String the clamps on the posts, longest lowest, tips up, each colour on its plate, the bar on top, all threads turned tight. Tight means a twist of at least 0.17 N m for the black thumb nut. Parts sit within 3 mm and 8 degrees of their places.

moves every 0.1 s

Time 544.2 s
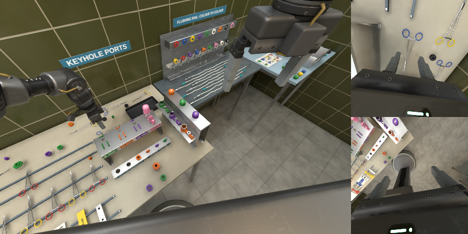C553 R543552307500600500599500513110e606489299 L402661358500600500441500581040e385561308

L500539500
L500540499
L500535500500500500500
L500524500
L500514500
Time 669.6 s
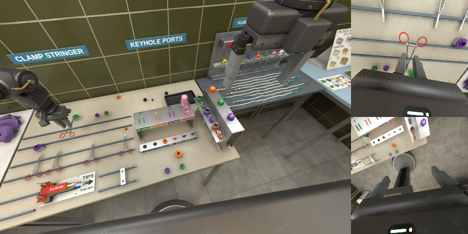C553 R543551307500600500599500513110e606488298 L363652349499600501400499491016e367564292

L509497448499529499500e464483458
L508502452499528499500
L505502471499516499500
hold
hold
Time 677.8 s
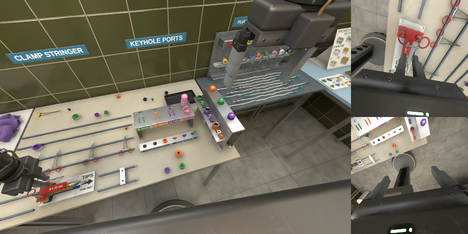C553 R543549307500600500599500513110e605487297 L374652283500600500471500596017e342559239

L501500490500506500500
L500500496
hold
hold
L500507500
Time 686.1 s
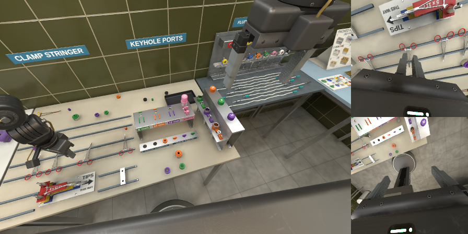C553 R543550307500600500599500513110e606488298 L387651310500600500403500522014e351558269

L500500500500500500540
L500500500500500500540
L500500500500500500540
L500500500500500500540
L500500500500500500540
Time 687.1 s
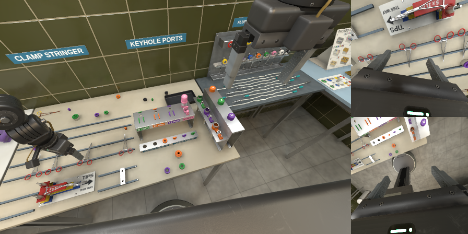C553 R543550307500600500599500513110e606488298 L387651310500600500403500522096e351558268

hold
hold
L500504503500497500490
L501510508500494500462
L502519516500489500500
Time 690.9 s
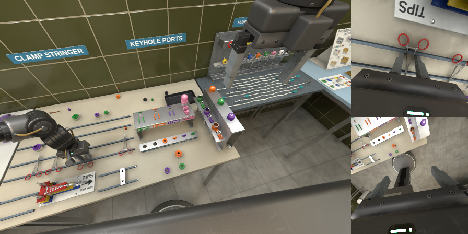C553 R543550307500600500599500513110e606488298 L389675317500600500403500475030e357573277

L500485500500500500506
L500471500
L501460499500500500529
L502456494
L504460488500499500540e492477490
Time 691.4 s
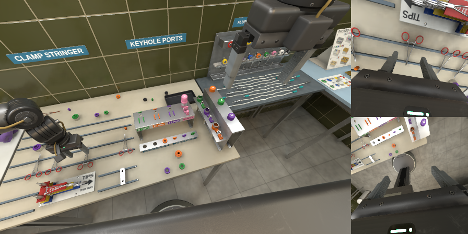C553 R543550307500600500599500513110e605488298 L389658316500600500403500475066e354565274

L505477481500499500534
L506493477500499500531
L505503481
L503505488
hold
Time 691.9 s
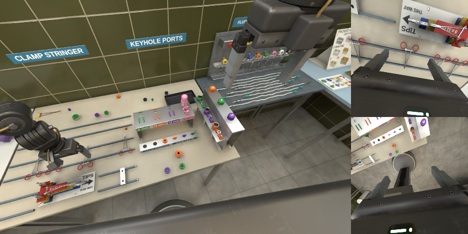C553 R543550307500600500599500513110e606488298 L391656307500600501404500474104e351562269

L501501498
L501500500
hold
hold
L500507500499500500494
L500516500499500500484
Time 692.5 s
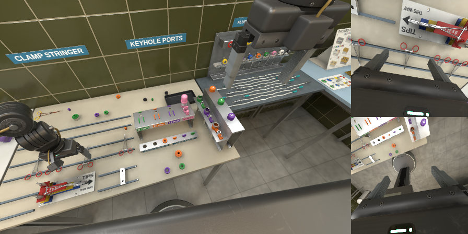C553 R543550307500600500599500513110e606488298 L391656307500600500404500474104e351563269

L500529501
L500537501500501500500
L500538501
L500533500
L500524500e504510504
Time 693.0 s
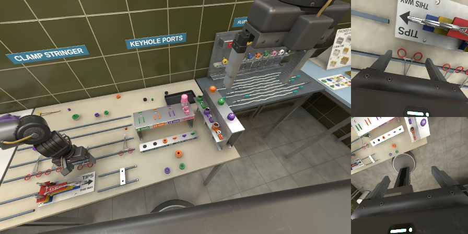C553 R543550307500600500599500513110e606488297 L391673307500600499403500474088e354572272

L500514499
L500506500
hold
hold
L500499500500500500475
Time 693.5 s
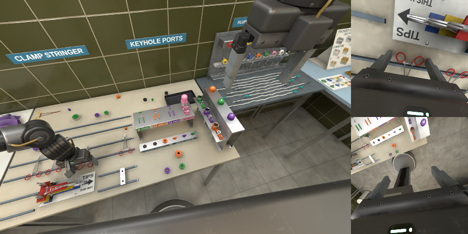C553 R543550307500600500599500513110e606488298 L391678307500600500403500474088e355574273

hold
hold
hold
hold
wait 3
L500493500
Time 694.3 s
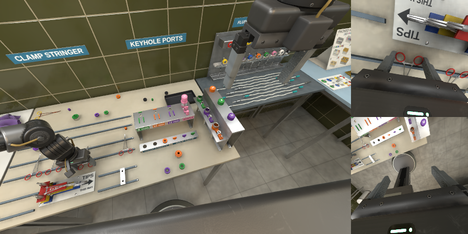C553 R543550307500600500599500513110e606488298 L391677307500600499403500475069e355574273

L500484500
L500469500
L500457500500501500500
L500449503500504500500
L498450507500510500500
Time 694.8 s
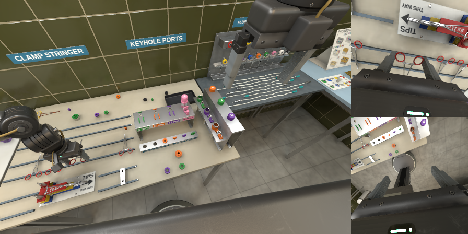C553 R543550307500600500599500513110e606488298 L391661308500600500403500477069e352565270

L497464515500519500500e500478504
L496481522500528500500e505484512
L495493527500534500500e508492516
L494499530500537501500
L493501530500538501500
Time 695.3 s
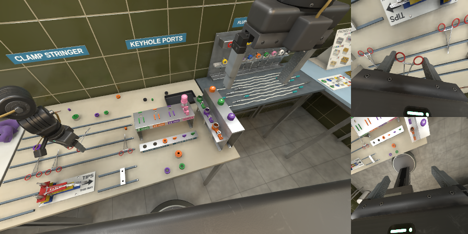C553 R543550307500600500599500513110e606488297 L389651320500600500405500532069e354559275

L494501529500539500500
L494500529501539500500
L494501529501539500500
L494501529500539501500e515495521
L494501529500538501500e516493522
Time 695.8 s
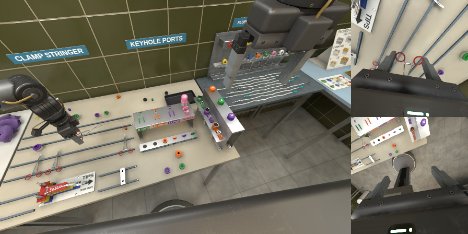C553 R543550307500600500599500513110e606488298 L386651336500600500448500585069e361558285

L494501529501538500500e515493520
L494500530501539500500
L494500530501540500500
L494501529500539500500
L494501529500538501500
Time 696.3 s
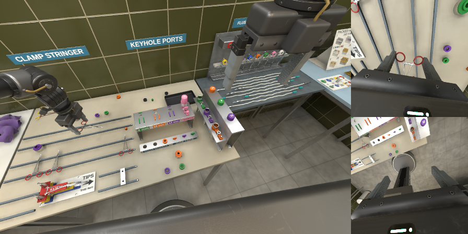C553 R543551307500600500599500513110e606488298 L383652351501600500514500599069e370556296

L495501529501538501500
L495500526501535500500
L495500522500530500500
L496500518500524500500
L497500514500519500500
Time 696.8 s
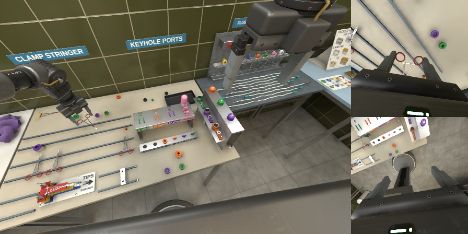C553 R543551307500600500599500513110e606488298 L380653362500600500562500578069e382556306

L498500509501513500500
L499500506501508500500
hold
L500500500500501500500
hold
hold
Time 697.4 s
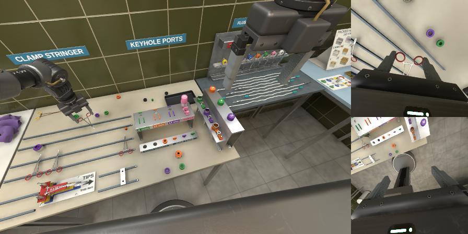C553 R543551307500600500599500513110e606488298 L380653365500600500570499571069e385557308

L498499502502500503500
L496499504506500507500
L491498508512500513500
L488498511518500519500e478499484
L485495514524500524500e477505484
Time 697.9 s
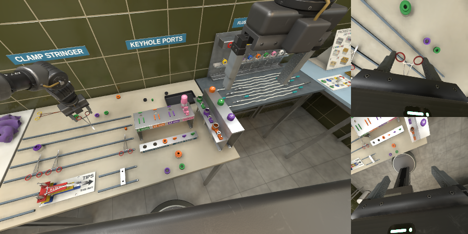C553 R543551307500600500599500513110e606488298 L377652368483597516570501571069e379555304

L483493516527500527500
L482490518529500529500
L483490518529500530500e499520500
L484489517529500530500e506524505
L484489515529500530500e515525511
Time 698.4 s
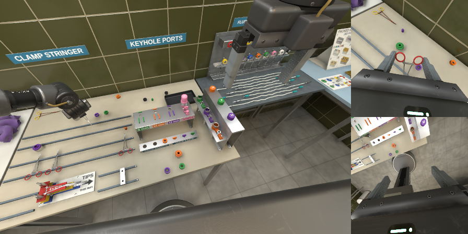C553 R543550307500600500599500513110e605487297 L369648375446565553570500571069e377561301

L486489513527500528500e521526514
L488490511523500525500e526528514
L491493509519500521500e524527512
L494498507516500517500
L496507503510500510500
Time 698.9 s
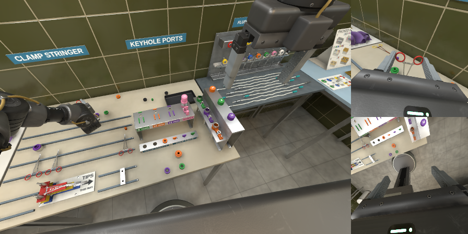C553 R543550307500600500599500513110e606487297 L363644382429508570570500571069e388575307

L499514501
L499515500501500501500
L500511499
L504507496
L507503494
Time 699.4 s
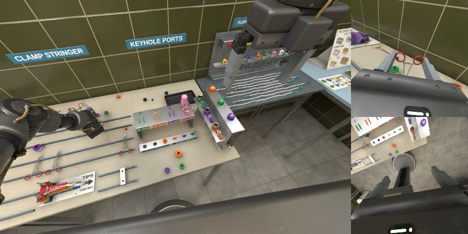C553 R543550307500600500599500513110e606488297 L363649382429502570570500571069e392582308

L508503492
L509503490
L510503489
L511504489
L511505490
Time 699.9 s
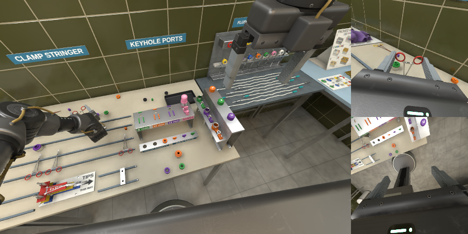C553 R543550307500600500599500513110e605488298 L368650377429502570570500571069e390584306

L511506489498500499500
L512507488496500497500
L513509486494500494500
L513510486490500489500
L512511487485500485500
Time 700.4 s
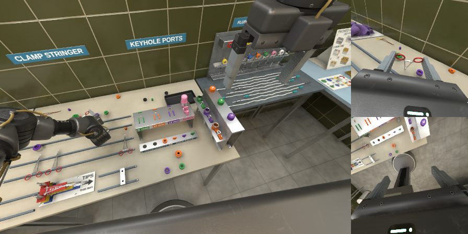C553 R543550307500600500599500513110e605488297 L374654370429514569570500571070e385585302

L512511488482500481500
L512511488481500480500
L512512488478500477500e479497483
L512514489476500475500
L511514490475500474500
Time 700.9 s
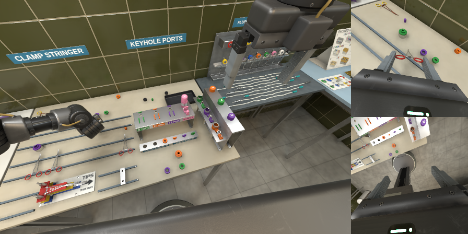C553 R543550307500600500599500513110e606487297 L381660364444561555570500571070e374582294

L511515489475500474500
L511516489474500474500
L511516490475500474500
L511517491476500475500
L510518491479500478500
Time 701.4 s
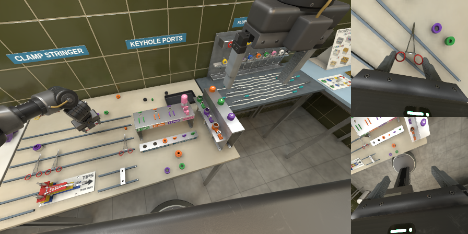C553 R543550307500600500599500513110e606487297 L386668359480596519570501571070e374579296

L509520492483500482500
L507519493487500487500
L505515495493500493500
L503511497497500497519
L501507498
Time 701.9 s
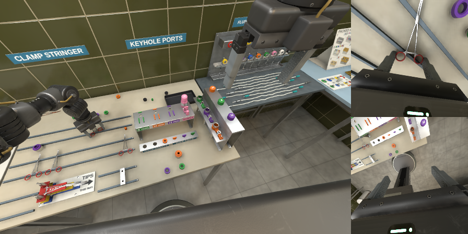C553 R543550307500600500599500513110e606487297 L389677356500600500571500571070e383583301

hold
L500500500
hold
hold
hold
L500493500500500500495
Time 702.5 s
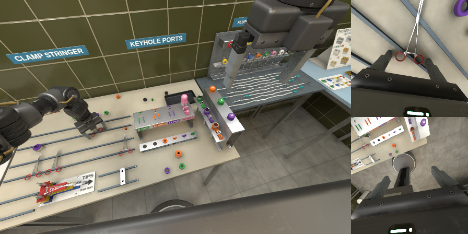C553 R543550307500600500599500513110e606487297 L389677355500600500571500571088e383583301

L500484500500500500483
L499469500
L500457500500499500487e486472497
L500449500500495500500e486461499
L500449500500489500497e489455500
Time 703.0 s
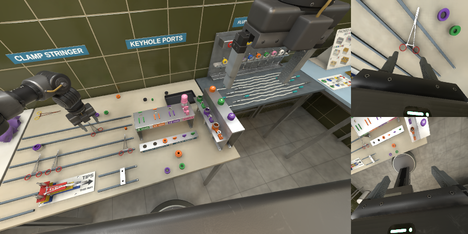C553 R543550307500600500599500513110e606487297 L389658356500600500567500574055e377572300

L498464501500479500500e495463503
L498482502499471499500e501477503
L497495503499463499500e504486504
L496500504500460500500e504489503
L496502504500458500500
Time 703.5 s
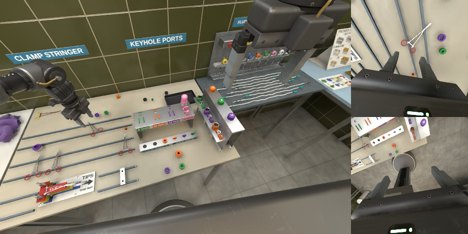C553 R543550307500600500599500513110e606487297 L388651357500600500515500599055e377559301

L497503503500458500500e503504501
L497503503500457500500e503504501
L497503503500457500500
L496503503500458500500e503501503
L496503504500457500500e504501503
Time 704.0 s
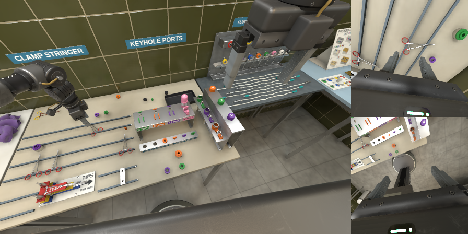C553 R543550307500600500599500513110e606487297 L386653359500600500443500582055e378561303

L497502504500457500500
L497502503500457500500e503504502
L496502503500458500500
L496502503500458500500
L497503503500458500500e504502504
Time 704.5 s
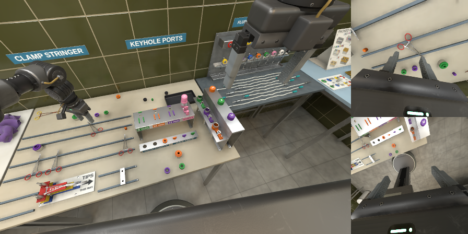C553 R543550307500600500599500513110e606487297 L384654361500600500402500520055e380564304

L497503503500458500500
L496502504500458500500
L497503503500459500500e504503502
L497502503500463500500
L497501502500468500500
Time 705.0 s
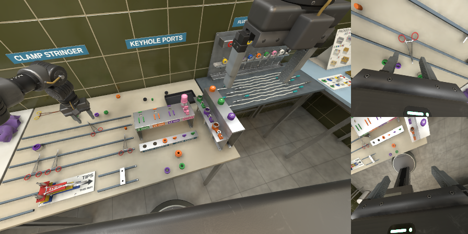C553 R543550307500600500599500513110e605487297 L382655362500600500413500451055e382564305

L498501502500474500500
L498502501500480500500
L499501501500486500500
L500500500500492500500
L500500500500496500500
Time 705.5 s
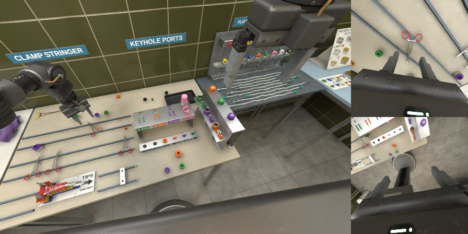C553 R543550307500600500599500513110e606487297 L382655363500600500429500429055e383567306

hold
hold
hold
L500506500500499500493
L499514500500498500482
L499527500500497500500
